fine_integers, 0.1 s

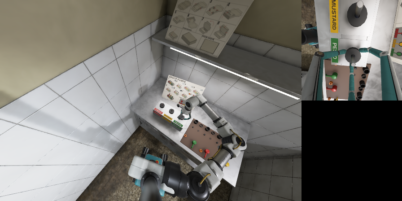R 521 -157 147, 0 0 -100, 73 -68 0, 48, tips 0 -27 199, 30 17 199, -26 15 199. Base. Camera 49 13 1096, 51 17 -85, 31 -95 0
52098,-15655,14675,-28791,-12548,46,4825,0,-2716,19900,3024,1681,19896,-2593,1472,19930,0,0,0

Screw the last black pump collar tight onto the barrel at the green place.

52271,-15586,14753,-31053,-4635,-25,3354,0,-1752,19655,1772,999,19610,-1309,700,19573,0,11,-2
